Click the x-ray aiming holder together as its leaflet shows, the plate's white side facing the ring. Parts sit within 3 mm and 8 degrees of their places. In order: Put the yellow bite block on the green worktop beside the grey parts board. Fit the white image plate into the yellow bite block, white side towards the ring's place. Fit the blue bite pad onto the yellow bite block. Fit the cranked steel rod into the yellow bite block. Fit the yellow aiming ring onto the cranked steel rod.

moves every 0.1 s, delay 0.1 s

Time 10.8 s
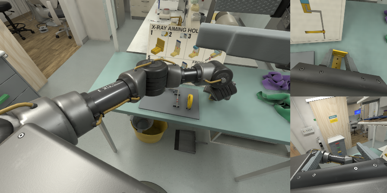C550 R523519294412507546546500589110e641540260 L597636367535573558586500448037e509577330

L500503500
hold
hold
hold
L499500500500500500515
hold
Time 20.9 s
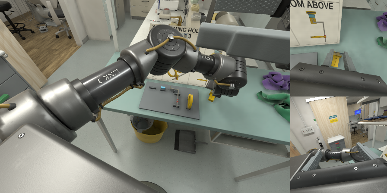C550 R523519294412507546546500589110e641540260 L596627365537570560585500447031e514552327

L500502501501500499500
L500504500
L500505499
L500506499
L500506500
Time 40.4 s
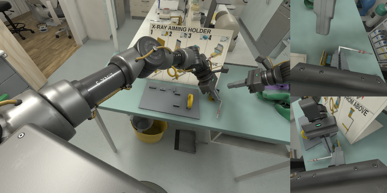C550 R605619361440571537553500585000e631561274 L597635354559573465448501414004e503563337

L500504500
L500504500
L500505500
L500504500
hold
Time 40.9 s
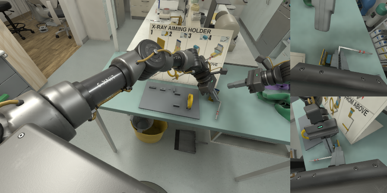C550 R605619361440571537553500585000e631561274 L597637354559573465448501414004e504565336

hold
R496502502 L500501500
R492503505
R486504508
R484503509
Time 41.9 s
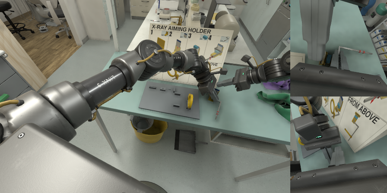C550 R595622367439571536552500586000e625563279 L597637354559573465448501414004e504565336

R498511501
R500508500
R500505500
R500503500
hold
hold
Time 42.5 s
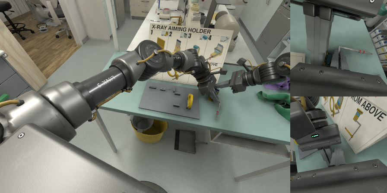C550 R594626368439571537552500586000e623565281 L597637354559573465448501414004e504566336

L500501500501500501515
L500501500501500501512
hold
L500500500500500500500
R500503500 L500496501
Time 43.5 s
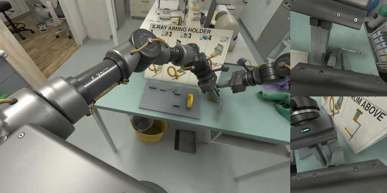C550 R594626368439570537552500586000e623566281 L595631354560574470454502411016e500559340

L483493497501481502500
L484496499501480502500
L484497501500480501500e480485509
L486497502499480501500e482488507
L486497503499479501500
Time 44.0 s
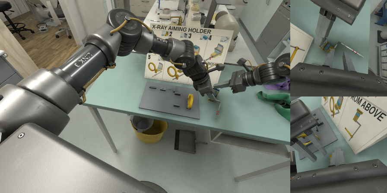C550 R594626368439570537552500586000e624566281 L587628353564576493487502401028e487549347

L487497504499480501500
L488496505500480501500
L488496505500479501500
L489496504499479500500
L489496505499480500500
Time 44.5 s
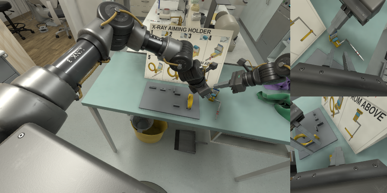C550 R594626368439570537552500586000e624566281 L581626355562577513520501402028e481545349

L488495505499480501500
L488495505500480501500
L489495504500480501500e510490494
L489495504499479501500e513489492
L488494505499479501500e516489491
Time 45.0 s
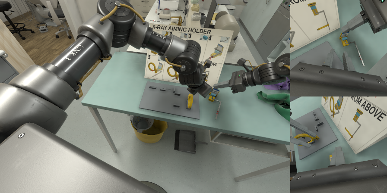C550 R594626368439570537552500586000e623566281 L574623357553577535556500417028e483542348

L488495504499479501500
L488495504500479501500
L487495503500479501500
L486495502499479501500
L486498501499479501500
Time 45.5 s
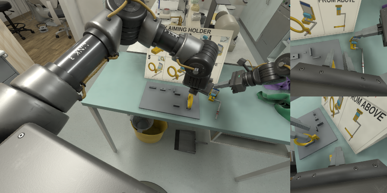C550 R594626368439570537552500586000e623566281 L567619358536578551582499443028e491537344

L487502500499480501500e521496486
L490506500500481501500e523493483
L493509500500484501500e523495483
L496509500500487501500e519498486
L498508500500492501500e513500490
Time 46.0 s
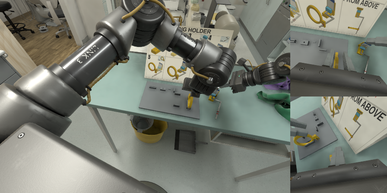C550 R594626368439570537552500586000e623565281 L562621358519579559595500470028e501535337

L500507501499496501500e508498493
L500506501e504498496
hold
hold
hold
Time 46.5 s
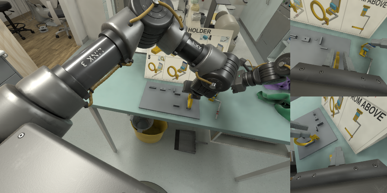C550 R594626368439570537552500586000e623565281 L561623358514579559597500477028e505535333

hold
hold
L501501501
L501501502
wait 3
L501505501
L501510502
R500507500 L501515502500500499500
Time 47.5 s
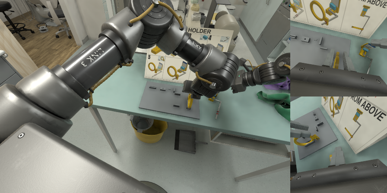C550 R594626368439570537552500586000e623565281 L561624358514579559597500477028e505535333

L501516502
L501515502
L501512502
L501509501
L501505500
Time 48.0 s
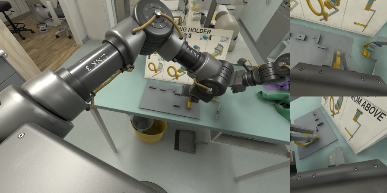C550 R594626368439570537552500586000e623566281 L562631359514579559597499477028e506540334

hold
L500502501
L500501501500500500472
hold
hold
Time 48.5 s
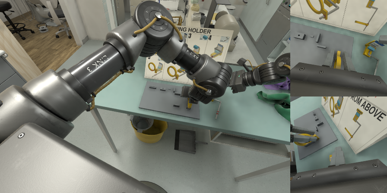C550 R594626368439570537552500586000e623566281 L562632359514579559597499477028e506541334

L501501501
hold
hold
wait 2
L500495501
L501489501500501500500
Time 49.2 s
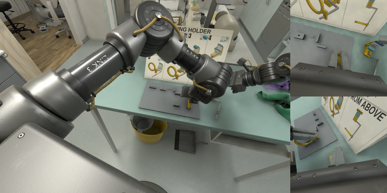C550 R594626368439570537552500586000e623566281 L562632359514579559597499477009e506541334

L502487501500505500500
L502490500500510501500
L504490499500515501500
L507489498500519500500
L509490496499521500500
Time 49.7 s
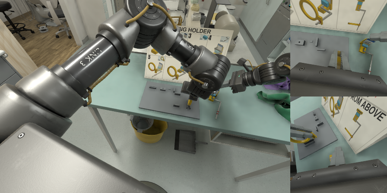C550 R594626368439570537552500586000e623566281 L563626358523579557592501462009e502536336

L511491494499521500500e480489510
L512492493499520500500e483491508
L513494492500521500500e483493508
L513496492500521500500e484496508
L513496492499521500500
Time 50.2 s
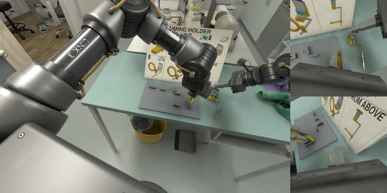C550 R594626368439570537552500586000e623566281 L569622354542579545572501431009e493531341

L513497492499520500500
L514498491499521500500
L513499491500521500500
L513498491500521500500
L513499491500520500500
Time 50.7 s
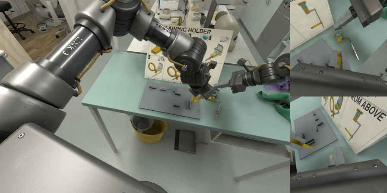C550 R594626368439570537552500586000e623566281 L575620349554580526543501410009e486532344

L513500490499520500500
L513501490499520500500
L512500491499521500500
L512501491500521500500e503502499
L512502490500521500500
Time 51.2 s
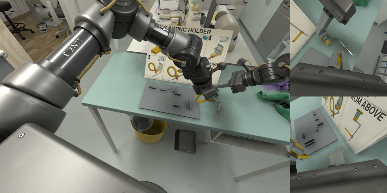C550 R594626368439570537552500586000e623566281 L581620344560580505507500400009e485534346

L512503490500520500500
L511505491499520500500
L509507492499520500500
L507509492500520500500
L506510493500519500500
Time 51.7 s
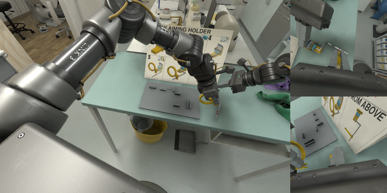C550 R594626368439570537552500586000e623566281 L586622339558580483472500404009e489537344

L504511496500518500500
L501511498500514500500
L500510499500510500500
L500508500
L501507501
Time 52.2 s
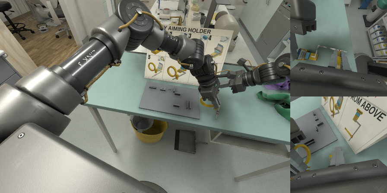C550 R594626368439570537552500586000e623566281 L587627337552580469448501414009e494542343

L501505501
hold
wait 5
L501501501
L503501500
L505501498500501501500
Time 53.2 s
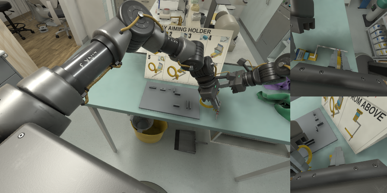C550 R594626368439570537552500586000e623566281 L587628337552580470448501414009e495543343

L506500498
L506500498
L505500498
L505501498
L505502499500500501500
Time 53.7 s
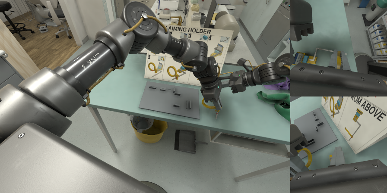C550 R594626368439570537552500586000e623566281 L590628335551581469448500415009e497543341

L504504500
L503505501
L501506500
L500507501
L500507501
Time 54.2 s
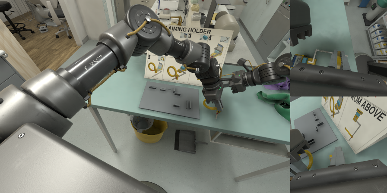C550 R594626368439570537552500586000e623566281 L591629335550581469448500415009e499545340

L501507501e500508501
L501507501e500508501
L501506501
L500506501
L500507501
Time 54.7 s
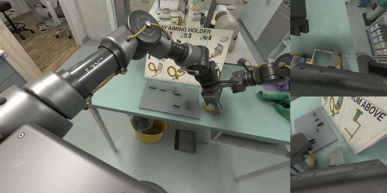C550 R594626368439570537552500586000e623566281 L591632335550581469448500415009e499548340

L500507501
L500506501
R501501501500500500500 L500501501
hold
R500501501
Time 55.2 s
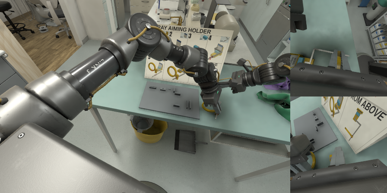C550 R594626368439570537552500586000e624566281 L591634335550581469448500415009e499549340

hold
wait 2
L500500501500500500515
L500500501500500500508
hold
hold
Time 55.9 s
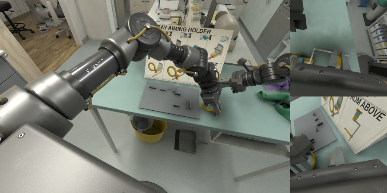C550 R594626368439570537552500586000e623566281 L591634335550581469448500415018e499549340

hold
L500497500
L499492500500500500512
L499484500
L499476501
L501467500
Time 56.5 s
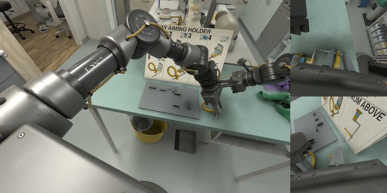C550 R594626368439570537552500586000e623566280 L591632335550581469448500415027e498547340

R500500500500500500527 L504460498
R501497499 L507460496
R504492497 L507466495
R508484495 L506475496
R512477493 L503484498
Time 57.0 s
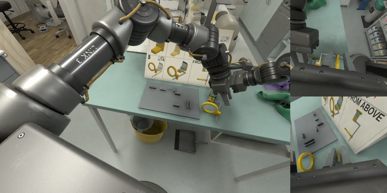C550 R594625367439570537552500586025e624565280 L593613333550581469448500415029e497535339

R512472492 L502491499
R513471492 L500496500
R510476494 L500499500
R507483496
R503491497
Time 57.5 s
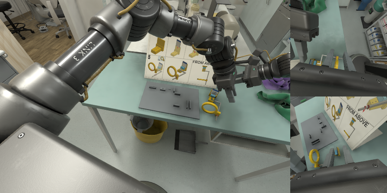C550 R601612364439570537552500585027e629557276 L594608333550581469448500415029e497532338

R501496499
hold
hold
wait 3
L499499499
hold
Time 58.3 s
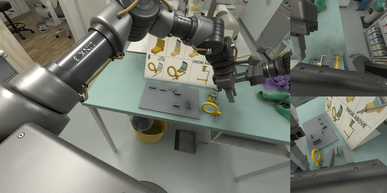C550 R602610363439570537552500586027e630556275 L594608333550581469448500415029e497532338

hold
hold
hold
hold
hold
